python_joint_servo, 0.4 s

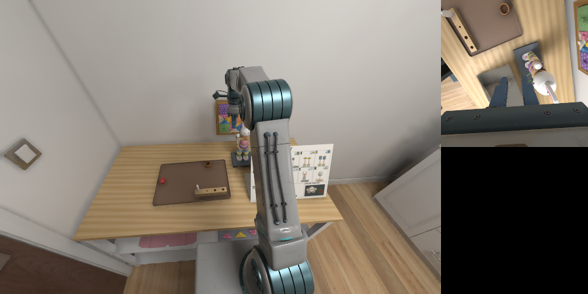R joints -9 34 -7 74 2 73 -73, 640 34 1097, -2 -4 -100, 97 -25 -1, 22. Torso joints 547. Base. Camera 5 145 1562, 71 -5 -70, -7 -100 0
arm.servo_j([-0.151, 0.590, -0.125, 1.298, 0.029, 1.280, -1.275])
arm.gripper.move(0.022)
torso.move(0.547)
base.move(0.000, 0.000, 0.000)

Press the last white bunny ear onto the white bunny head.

arm.servo_j([-0.331, 0.536, -0.163, 1.576, 0.015, 1.102, -0.898])
